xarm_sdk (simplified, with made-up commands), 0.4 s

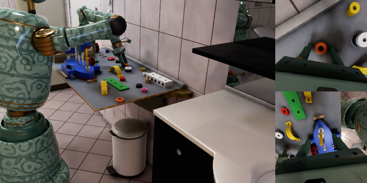R 386 -84 937, 0 1 -100, -99 11 0, 72. L 706 -7 789, 24 -28 -93, -77 -64 -1, 59. Base. Camera -289 -1381 1331, 58 71 -40, 78 -62 2
right.set_servo_cartesian([386.0, -83.7, 936.9, 179.9, 0.4, -96.3])
right.set_gripper_position(557)
left.set_servo_cartesian([706.0, -6.7, 789.0, -179.6, -21.8, -50.4])
left.set_gripper_position(458)
base.move(0.0, 0.0, 0.0)

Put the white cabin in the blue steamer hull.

right.set_servo_cartesian([393.1, -94.4, 996.5, 179.9, -0.3, -96.3])
left.set_servo_cartesian([705.9, -6.6, 789.1, -179.6, -21.8, -50.4])
base.move(0.1, 0.2, 0.0)
